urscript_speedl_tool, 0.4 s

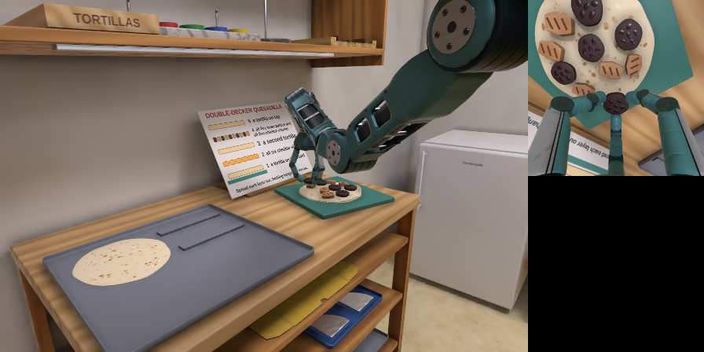R 134 311 1016, 0 100 -1, -58 -1 -82, 35, tips 0 -26 152, 22 13 151, -22 13 152. Base. Camera 384, -1 28 96, 100 3 0

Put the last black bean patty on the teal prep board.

speedl(in_tool([0.001, -0.041, 0.075, 0.01, -0.01, 0.09]), a=5)
rq_move(220)
set_thumb([0.000, 0.000, 0.000])
set_index([0.000, 0.000, 0.000])
set_middle([0.000, 0.000, 0.000])
set_base([0.000, 0.000, 0.000])
